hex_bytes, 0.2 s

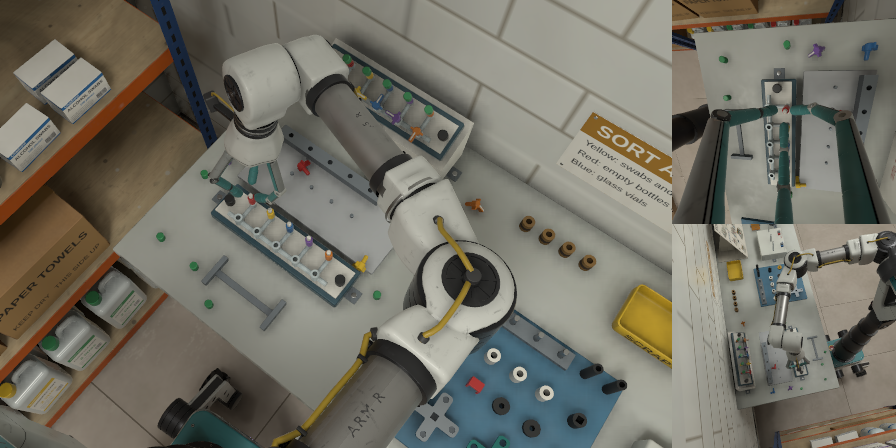R -140 913 440, -16 99 -2, 92 16 36, 23, tips 0 -18 200, 15 9 199, -16 9 200. Base. Camera 1006, 0 92 38, 100 0 0

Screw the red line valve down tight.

8067FB81D76A7B94ECDE5800800800800800800800800800800800800
